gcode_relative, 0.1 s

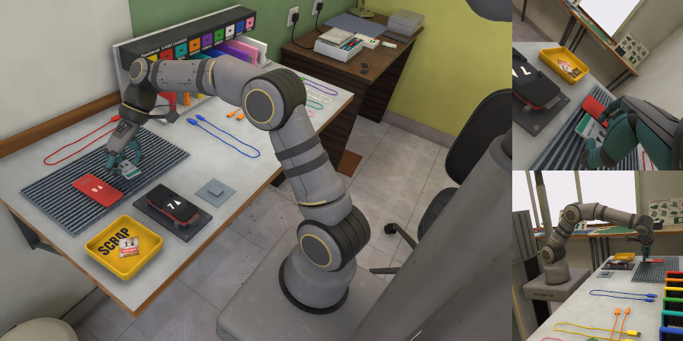R 524 78 40, -6 0 -100, 7 100 0, 18, tips 14 17 91, 14 59 92, 5 37 54. Base. Camera 10 416 586, 35 -65 -67, -82 -56 11

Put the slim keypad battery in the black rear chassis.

G91 G1 X-22.7 Y0.7 Z-0.2 A0.0 B-0.3 C0.4 S3.2
